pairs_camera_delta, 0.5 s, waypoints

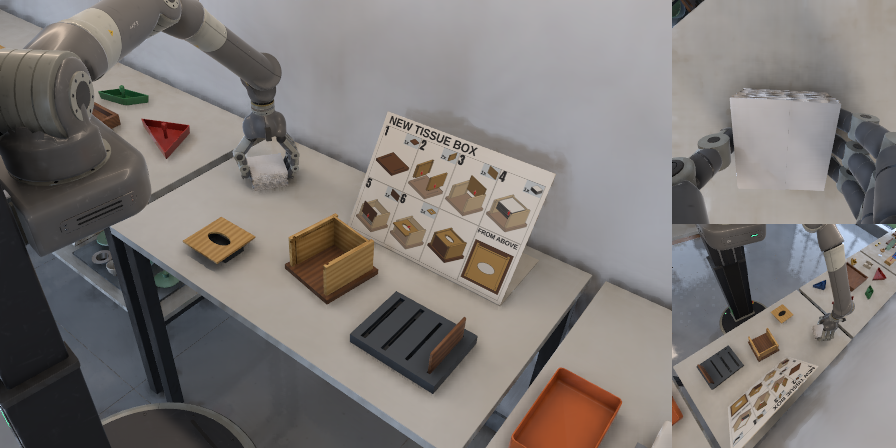R -187 -153 1713, 0 79 62, 96 -16 21, 94, tips 0 -61 176, 30 57 178, 0 57 178, -30 57 178. Base. Camera 974, 0 -79 -62

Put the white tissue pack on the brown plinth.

position x=+0 y=-8 z=-6 grip=-26 thumb thumb_x=+0 thumb_y=+23 thumb_z=-2 index index_x=+0 index_y=-14 index_z=-1 middle middle_x=+0 middle_y=-13 middle_z=-1 ring ring_x=+0 ring_y=-14 ring_z=-1 | base forward=+0 left=+0 turn_left=+0.0
